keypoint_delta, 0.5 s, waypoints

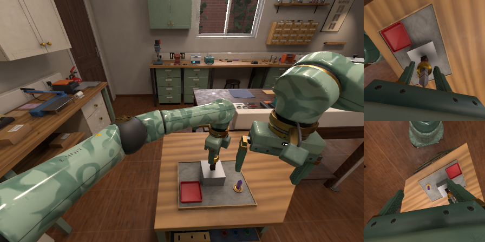R 196 284 211, 0 100 -1, -96 0 28, 110. L 129 436 395, 1 100 -1, 55 1 83, 47. Base. Camera 579, 0 56 83, 100 0 0

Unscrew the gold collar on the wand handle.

R500500500 L501500499530498439470500563 B500500500
